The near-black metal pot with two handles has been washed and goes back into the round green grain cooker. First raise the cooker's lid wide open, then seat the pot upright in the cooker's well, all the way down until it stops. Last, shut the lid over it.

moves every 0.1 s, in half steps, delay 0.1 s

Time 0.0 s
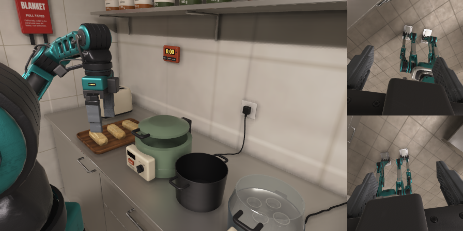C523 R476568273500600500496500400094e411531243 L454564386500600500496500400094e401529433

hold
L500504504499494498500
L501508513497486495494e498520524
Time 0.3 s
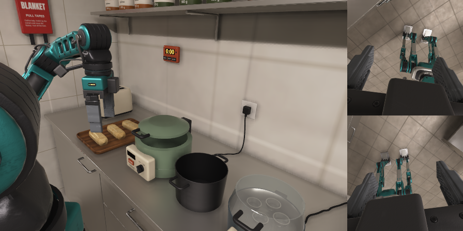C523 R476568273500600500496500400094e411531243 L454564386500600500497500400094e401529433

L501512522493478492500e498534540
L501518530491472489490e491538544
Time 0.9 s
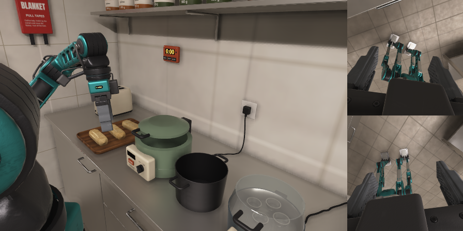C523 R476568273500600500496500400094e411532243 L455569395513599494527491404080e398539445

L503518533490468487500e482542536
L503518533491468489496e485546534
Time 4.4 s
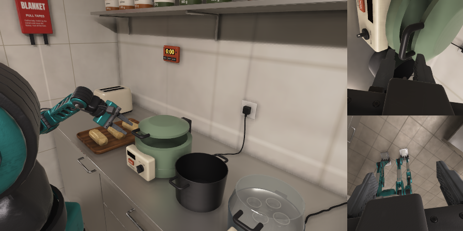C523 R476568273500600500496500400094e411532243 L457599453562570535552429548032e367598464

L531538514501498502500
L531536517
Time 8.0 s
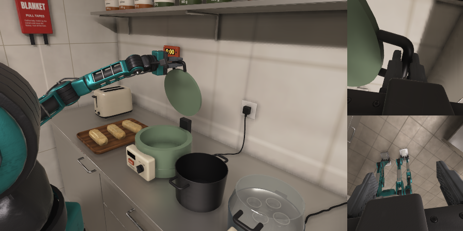C523 R476568273500600500496500400094e411531243 L512536500583499555500400498014e396565459

L557488555510498485500
L547494544508498486500
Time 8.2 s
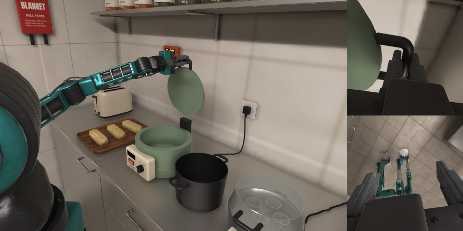C523 R476568273501600500496500400094e411531243 L519535506583491555494400493014e404562455

L533496532506498490512
L516494516502500492500
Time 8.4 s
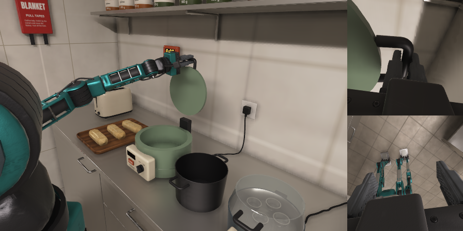C523 R476568273500600500496500400094e411531243 L523535510583486555490401489014e413562450

hold
hold
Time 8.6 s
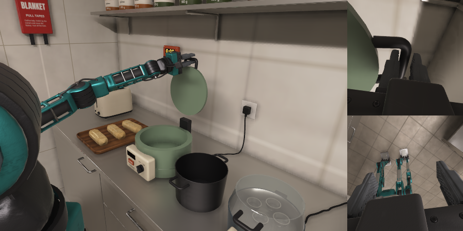C523 R476568273500600500496500400094e411531243 L525534511583483554488401488025e417562446

L500502504498498501500
L501502502
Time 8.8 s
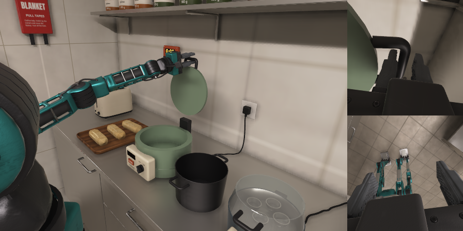C523 R476568273500600500496500400094e411531243 L525534512582484554488401489026e418562446

hold
hold
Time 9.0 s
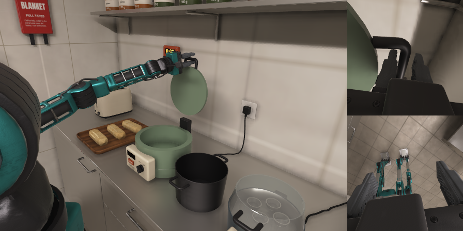C523 R476568273500600500496500400094e411531243 L525534512582484555488401489026e418562445

hold
hold
L484508488499500503500
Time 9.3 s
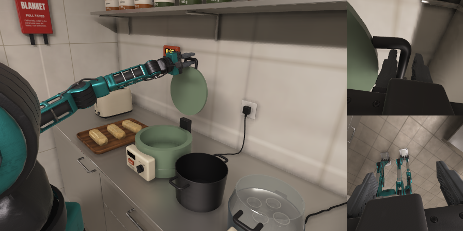C523 R476568273500600500496500400094e411532243 L525534512582484555488401489026e418562445

L465510476499502503500
L453510467500504507500
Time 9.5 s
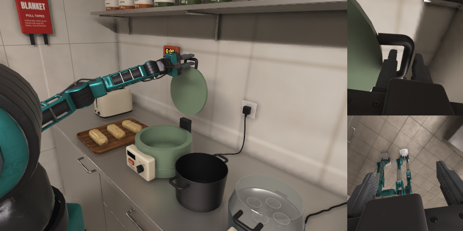C523 R476569272500600500496500400094e411532243 L522535510582485555490401489026e415563448

L455524450500508516500
L467540440500512523500
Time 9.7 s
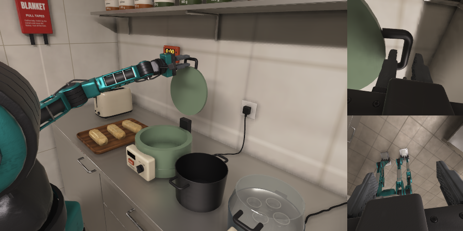C523 R476568273500600500496500400094e411532243 L517537506584489553493401489026e406565455

L487548445498514532500
L500550452497516534500
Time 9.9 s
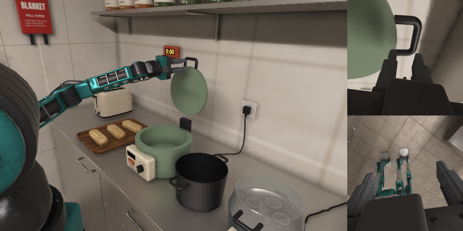C523 R476568273500600500496500400094e411532243 L514541499587497549502401490026e399567459

L503550454499516533500
L503550454499514533500e495488499
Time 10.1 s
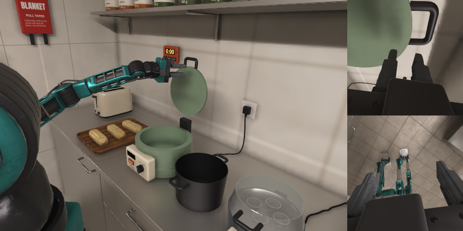C523 R476568273500600500496500400094e411532243 L514547494589509544515402490026e396566459

L502548452499514533500
L501546453499514533500
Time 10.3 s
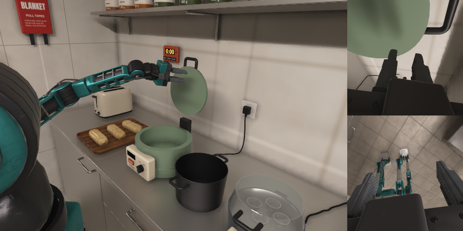C523 R476568273500600500496500400094e411531243 L514552489590520539526404489026e396565459

L502548455499516533500
L502548455499516533500
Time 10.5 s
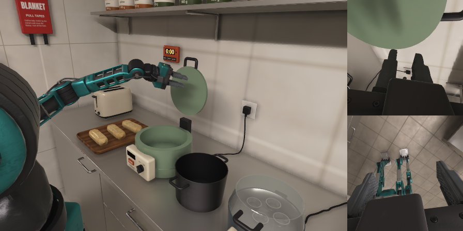C523 R476568273500600500496500400094e411531243 L514558484588532534538408488026e396564459

L499548454497514534500
L499546454498514532503
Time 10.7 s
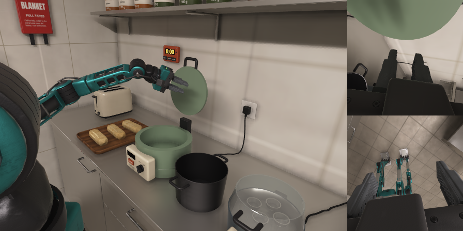C523 R476568273500600500496500400094e411531243 L514563479585543529549414486026e397563458

L499546454498514532500
L497546455499514533500
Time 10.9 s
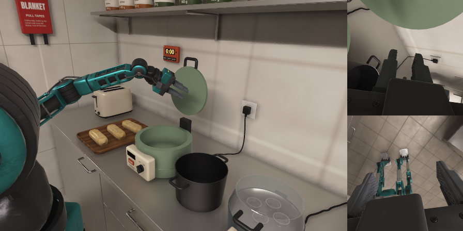C523 R476568273500600500496500400094e411531243 L514568474581554524558420483027e399562457

L496546454499514533500
L497546455498514532500
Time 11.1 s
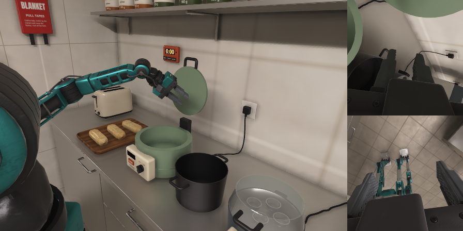C523 R476568273500600500496500400094e411531243 L514573469575564520567428480029e402561455

L497546455498514532500
L495546456499514533500
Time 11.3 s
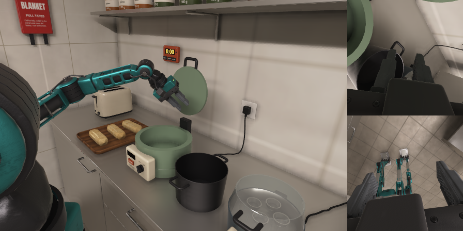C523 R476568273500600500496500400094e411531243 L513579463567572515574436477029e405560453

L495544456499514533500e537484472
L494544455499514533500e539486468
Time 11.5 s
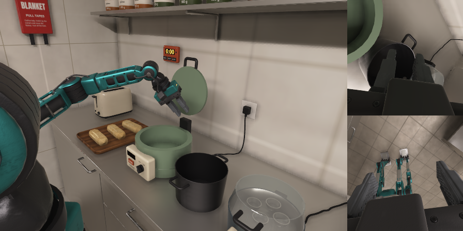C523 R476568273500600500496500400094e411531243 L513584459558581511580446473029e409559451

L494544455499514533500
L494544457499514533500
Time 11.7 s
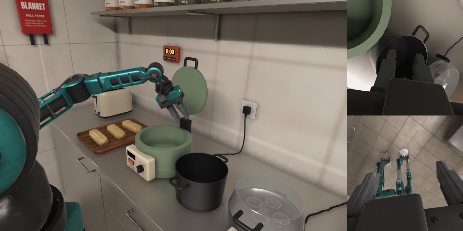C523 R476568273500600500496500400094e411531243 L512589453548588508585457469029e413557447

L494542457498514532500
L494546457498514532500
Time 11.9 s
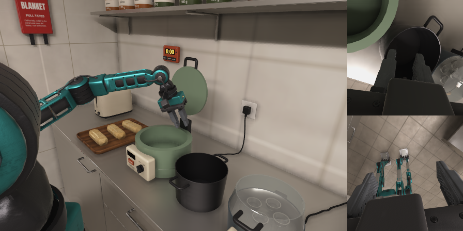C523 R476568273500600500496500400094e411532243 L511594449536593505588468464029e418557443

L494552462498514532500
L494562469498514532500
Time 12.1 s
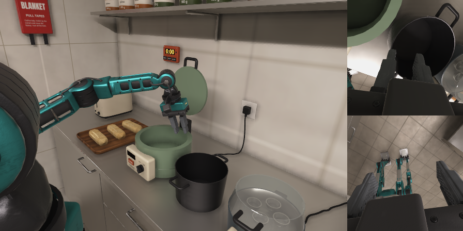C523 R476568273500600500496500400094e411532243 L511599444525597503589478460029e423558439

L492574479498512532500
L495572487499510526500
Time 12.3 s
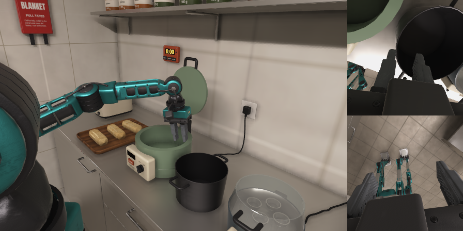C523 R476568273500600500496500400094e411532243 L510606441513599501589489455029e429561434

L496558493499508519500
L496536498500506512500
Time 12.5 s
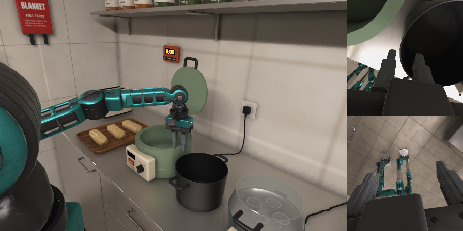C523 R476568273500600500496500400094e411532243 L509614440504600500588497452029e434565429

L497514499
L500502500
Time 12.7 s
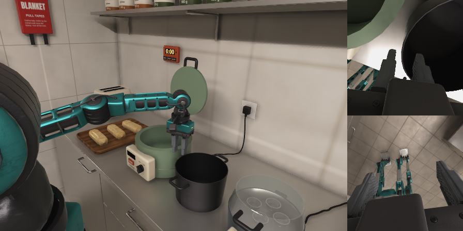C523 R476568273500600500496500400094e411532243 L509617439500600500587500450029e437568426

hold
hold
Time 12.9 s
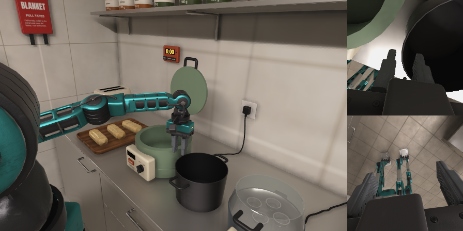C523 R476568273500600500496500400094e411532243 L509617439500600500587500450029e437568426

L501524502
L501550502
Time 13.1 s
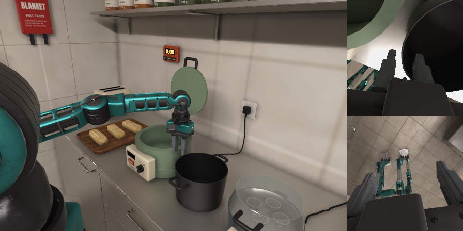C523 R476568273500600500496500400094e411532243 L509618439500600500587500450029e437568426

L501560502
L501558502
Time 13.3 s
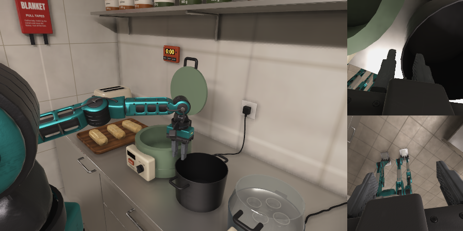C523 R476568273500600500496500400094e411532243 L509625440500600500587500450029e436571427

L501550502
L500542500
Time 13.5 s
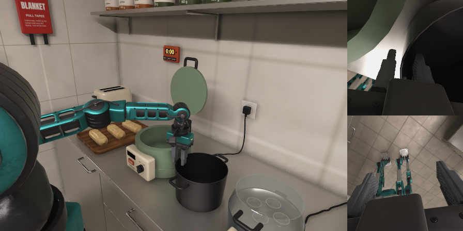C523 R476568273500600500496500400094e411532243 L509631440500600500587500450029e436573428

L500526500
hold
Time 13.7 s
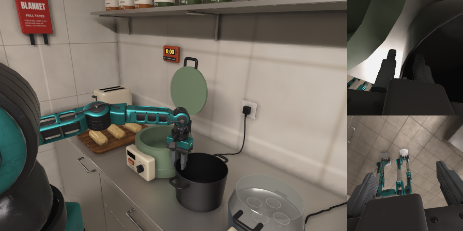C523 R476568273500600500496500400094e411532243 L509635440500600500587500450029e436576429

hold
L500498500500500500471
hold
